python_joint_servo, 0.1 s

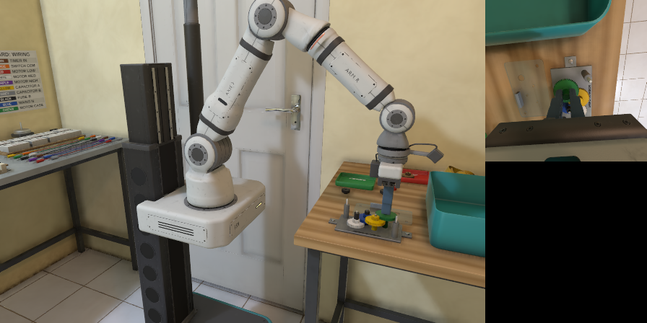R joints -1 24 108 0 48 0, 558 10 879, 0 0 -100, 1 -100 0, 12. Torso joints 405. Base. Camera 594 -821 1236, -44 85 -29, 89 45 -2
arm.servo_j([-0.019, 0.427, 1.882, 0.003, 0.835, 0.002])
arm.gripper.move(0.012)
torso.move(0.405)
base.move(0.000, 0.000, 0.000)

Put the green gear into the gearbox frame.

arm.servo_j([-0.015, 0.430, 1.881, 0.015, 0.836, -0.010])
arm.gripper.move(0.022)
base.move(0.000, 0.000, -0.001)
